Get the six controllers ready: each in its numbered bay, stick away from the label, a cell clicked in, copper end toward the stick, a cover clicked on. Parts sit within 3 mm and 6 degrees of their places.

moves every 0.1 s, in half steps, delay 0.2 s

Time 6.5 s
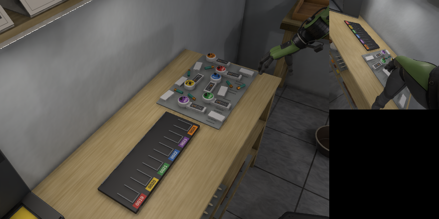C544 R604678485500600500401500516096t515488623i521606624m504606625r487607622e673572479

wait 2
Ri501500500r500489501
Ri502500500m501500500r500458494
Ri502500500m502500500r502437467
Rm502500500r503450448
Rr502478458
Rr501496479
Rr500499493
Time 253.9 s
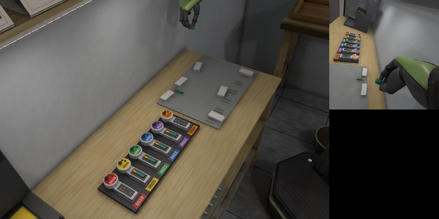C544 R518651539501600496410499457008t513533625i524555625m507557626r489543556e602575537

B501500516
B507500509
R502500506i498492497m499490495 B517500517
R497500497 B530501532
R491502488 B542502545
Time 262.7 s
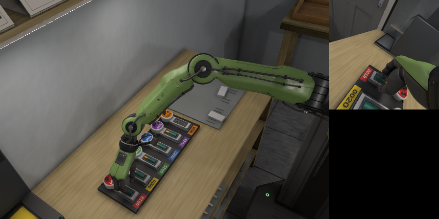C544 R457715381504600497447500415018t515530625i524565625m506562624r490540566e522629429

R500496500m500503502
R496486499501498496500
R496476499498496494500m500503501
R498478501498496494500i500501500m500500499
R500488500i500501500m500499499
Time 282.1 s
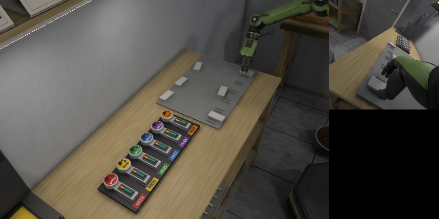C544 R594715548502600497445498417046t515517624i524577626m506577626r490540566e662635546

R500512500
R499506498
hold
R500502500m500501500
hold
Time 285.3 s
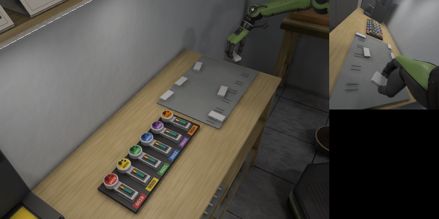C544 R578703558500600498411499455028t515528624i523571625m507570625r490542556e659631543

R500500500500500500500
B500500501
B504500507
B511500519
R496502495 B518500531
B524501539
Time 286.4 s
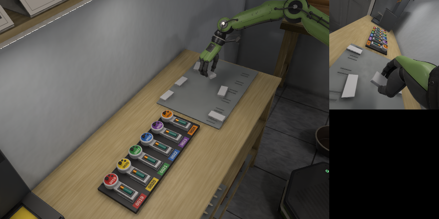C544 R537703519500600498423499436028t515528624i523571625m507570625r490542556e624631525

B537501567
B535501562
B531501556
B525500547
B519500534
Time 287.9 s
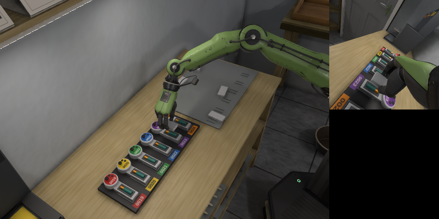C544 R493703442501600498450499414028t515528624i523571625m507570625r490542556e569631474

R509520501499502498500
R511536500499504498500
R511544500502504499500
R506538500503502501500
R502526499503502503500
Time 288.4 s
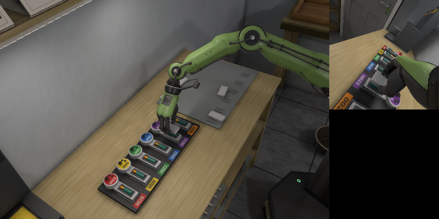C544 R495709442502600498448499414028t515528624i523571625m507570625r490542556e569632475

R500514500
R500508500
hold
hold
hold
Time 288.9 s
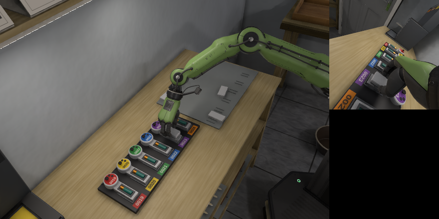C544 R495714443501600500447500415028t515528624i523571625m507570625r490542556e569634475

R500502500501500502500
R500506500
R502506499501500502500
R502508499
R504510499
R506514500
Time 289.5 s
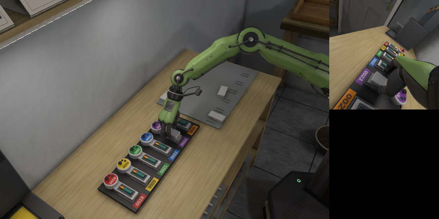C544 R495715443500600500447500415028t515528624i523571625m507570625r490542556e569634476

R509520501t502534485i499484496m498479491r500501500
R511526500
R511526500
R507524502t505535485i498482495m501481493
R503514501
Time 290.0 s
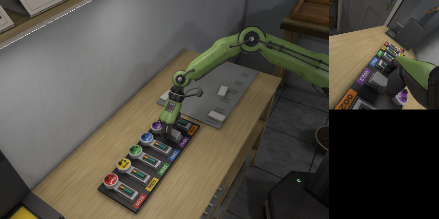C544 R496716442498600500447499415028t513527623i523570625m504570624r490543556e569634476

R498506501
R498504501
hold
hold
R501504497503500501500
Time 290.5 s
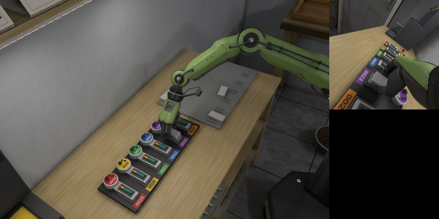C544 R495716443499600500447500415028t515527624i523570625m507569625r490543556e569635476

R499502496
R498502494
hold
R499502498503496501500
R503502501503494503500
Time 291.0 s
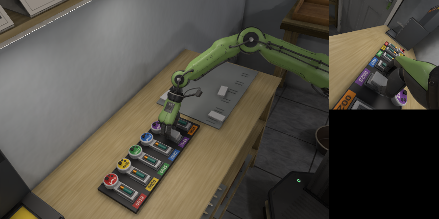C544 R495716442499600501447500415028t515527624i523570625m507570625r490543556e569634475

R503502503503494501500
R503502503500494500500
R501502504497500499500
R501500504497506497500
R502498506497508497500
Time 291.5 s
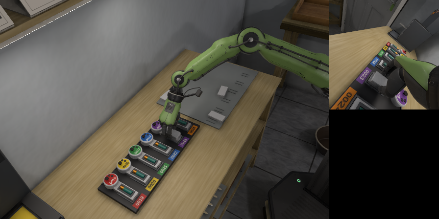C544 R495716442498600502451501413028t515527624i523570625m507570625r490543556e569634475

R503500503497506497500
R500500500497506497500
R497500499497508497500
R497500499497508499500
R497500499
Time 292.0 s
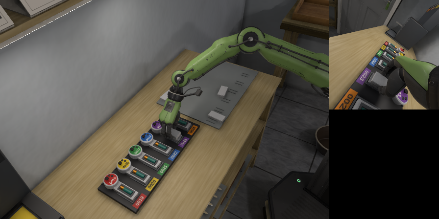C544 R496716443500600499446500416028t514527624i523570625m507570625r490543556e569634476

R499500498501498502500
R501500496503492503500
R503506497503492503500
R506514500503496501500
R509520501
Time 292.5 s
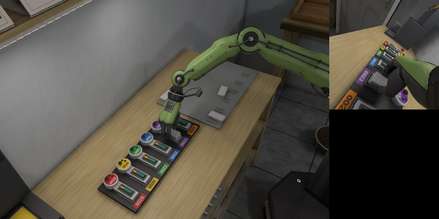C544 R495716442499600500446499416028t514527624i523570625m507570625r490543556e569634476

R511524500
R511524500
R509520501
R503510501
R498502501
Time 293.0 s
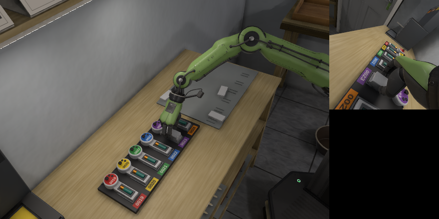C544 R496717442497600500446499416028t514527624i523570625m507570625r490543556e569634476

R498500501
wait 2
Rt502519494i499491498m499490497
Rt500499500i500499500m500499500
Rt500499500i500501500m500501500
Rt500498500i500503500m500503500
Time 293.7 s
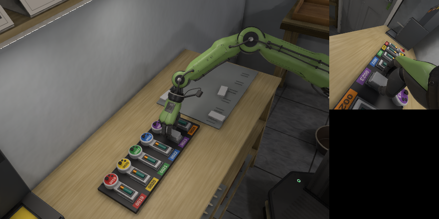C544 R496716442499600500447500415029t514527624i524570625m506570625r490543556e569634476

Rt500498500i500504500m500504500
Rt500491500i500508500m500508500r500499502
Rt501491500i500506500m500505500r500498506
Rt501494500i500502500m500502500r500497507
Rr500498506
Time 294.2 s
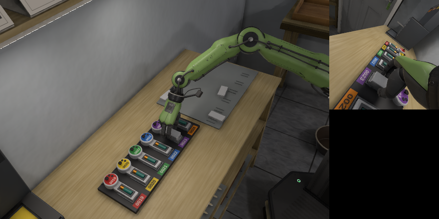C544 R496717442499600500447500415043t514519624i524577625m507577625r490542557e569634476

Rr500499504
R499490498t500501500
R497476499497496499500r500500502
R499454485495494498500
R499432462494494496500
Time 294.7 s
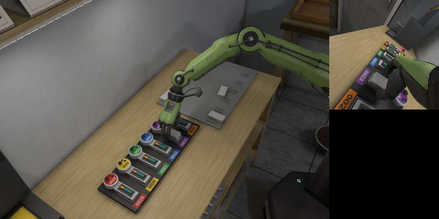C544 R496716442499600500447500415047t515516624i524577625m506577625r490540565e569634476

R511434436494494496500
R530466419495492498500
R537492427497494499500
R529500451497496499500
R518500474
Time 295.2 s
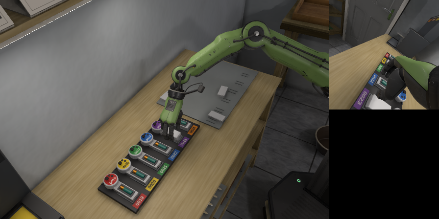C544 R499703428502600496453497412046t515516624i524577625m506577625r490540566e570627472

R509500490
hold
hold
hold
hold
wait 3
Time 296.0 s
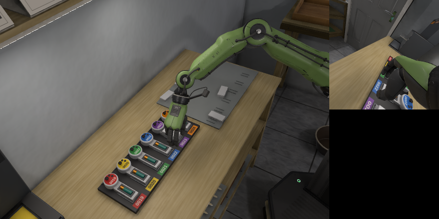C544 R502703423503600494454496411046t515516624i524577625m506577625r490540566e571624471

B496500498
B486500495
R503498501500500500500 B472500490
B458501484
B448501480
B443501480
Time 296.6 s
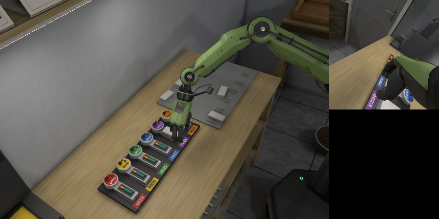C544 R507704427503600495453497412046t515516624i524577625m506577625r490540566e576624475

B442501481
B446501481
B453501484
B465501488
B479501494
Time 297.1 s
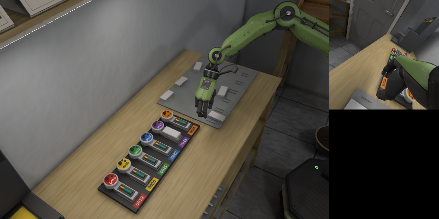C544 R535703460502600494446496416046t515516624i524577625m506577625r490540566e604624500

hold
hold
hold
hold
hold
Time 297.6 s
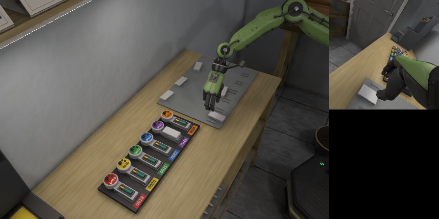C544 R541703468502600494445496417046t515516624i524577625m506577625r490540566e614624508

hold
hold
R505510502499500498500 B500500500
R511522507
R517542511499500498500
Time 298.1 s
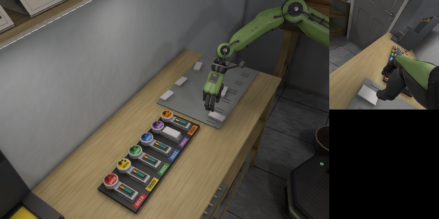C544 R541703467502600494445496417046t515516624i524577625m506577625r490540566e614624508

R519558512501502497500
R515564507504506501500
R509560501508508505500
R504544499508506505500
R502526499506504504500
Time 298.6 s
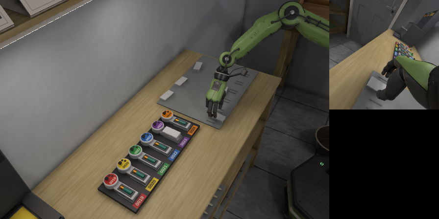C544 R545717469503600496443498418046t515516624i524577625m506577625r490540566e613629511

R502514499
R502506499503502501500
R499502498
R499500498500500500500
hold
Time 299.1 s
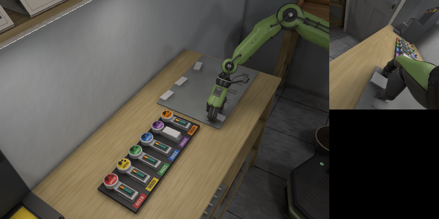C544 R545722470500600500440500420046t515516624i524577625m506577625r490540566e612630510

hold
hold
hold
Rt500504500i500496500m500495500
hold
Rt500504500i500496500m500495500
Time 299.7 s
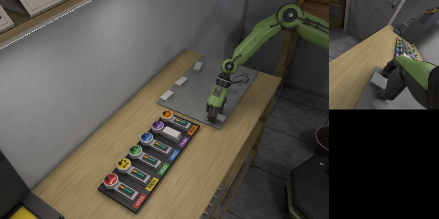C544 R545722469500600500440500420046t515517624i524577625m506577625r490540566e612631510

Rt500503500i500496500m500495500
Rt500503500i500496500m500495500
Rt500503500i500496500m500495500
Rt500503500i500496500m500495500
Rt500499500i500496500m500500499
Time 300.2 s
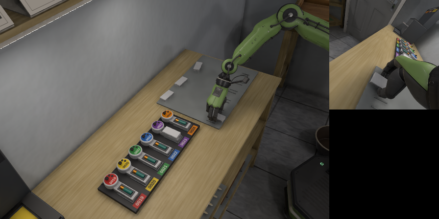C544 R545722469500600500440500420033t515522624i524570625m506570625r490540566e612631510

Rt500501500i500501500m500498499
Rt501515497i499495499m499492497r500501499
Rt503530491i498488497m499485495r500500497
Rt504538486i498481494m499479492
R501498502t504536486m499479491r500500497
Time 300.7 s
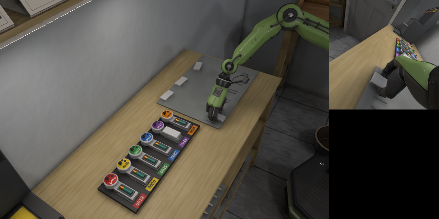C544 R545722469500600500440500420030t515524624i523568625m506569625r490540565e612631510

R501494502497498499500i498480493m499477490r500500497
R498480501496498499500r500500497
R496462499493496498500r500500497
R490444497493494498500t505536485m498479491r500501497
R479430495497494497500
